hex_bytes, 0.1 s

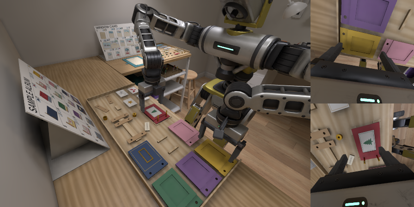R -7 397 524, 0 100 -1, 78 1 62, 92. L 219 410 312, 0 100 0, -62 0 78, 110. Base. Camera 472, 1 59 80, 100 -2 0

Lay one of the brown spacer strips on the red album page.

77771280A800800800294800800800800800800000800800800
